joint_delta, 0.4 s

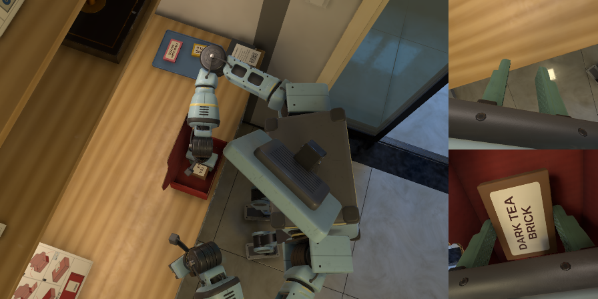R joints 110 39 -106 124 79 -77 19, 372 -141 41, -1 0 -100, 93 -37 -1, 70. L joints 128 59 -87 127 86 -90 12, 452 251 259, 38 0 -93, -76 -57 -31, 33. Torso joints 446. Base. Camera 405 348 1591, -8 -33 -94, -100 3 7

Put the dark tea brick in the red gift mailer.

R474495487485470514499513 L499500499500499501500500 B500500500
